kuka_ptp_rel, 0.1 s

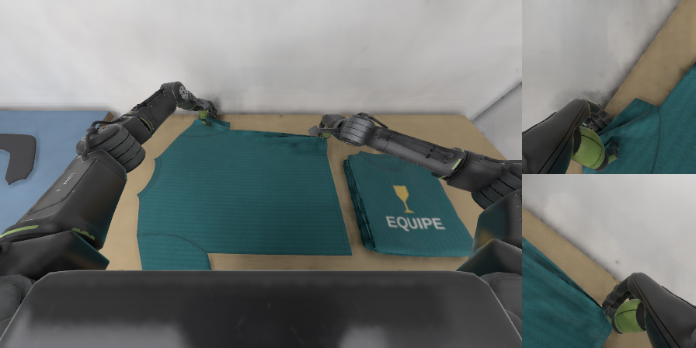R joints 65 53 -80 106 27 -58 68, 569 -232 66, 22 -1 -97, 97 -1 22, 0, tips 15 50 120, 19 59 126, 3 57 126, -12 51 122, -28 53 109. L joints 72 21 -74 31 84 -45 -20, 710 229 14, 0 1 -100, -91 40 0, 31, tips 17 -33 121, 21 -77 125, 4 -81 124, -13 -84 122, -27 -85 109. Torso joints 394. Base. Head 0 57. Camera 93 -1 549, 54 0 -84, 0 -100 0

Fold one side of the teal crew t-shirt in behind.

L: PTP_REL {A1 -0.15, A2 0.19, A3 0.03, A4 0.36, A5 -0.06, A6 0.24, A7 0.16}
L: GRIP(42.6)
L: SET_thumb({thumb_x -0.6, thumb_y 10.2, thumb_z 1.8})
L: SET_index({index_x 0.0, index_y -3.0, index_z 0.5})
L: SET_middle({middle_x 0.0, middle_y -2.3, middle_z 1.2})
